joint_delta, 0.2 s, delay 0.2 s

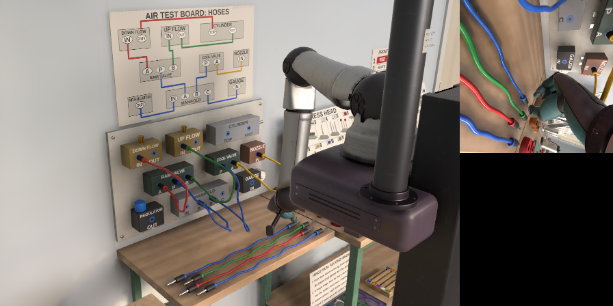R joints 24 88 6 99 21 -64 -63, 472 -225 888, 0 -71 -70, 100 1 0, 10, tips 15 29 124, 15 65 125, 6 44 74, -10 41 66, -21 40 59. Torso joints 965. Base. Camera -405 790 1604, 71 -61 -35, -66 -75 0

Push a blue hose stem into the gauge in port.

R501504499496498501501499t501502499i500498499m500500500l500500500
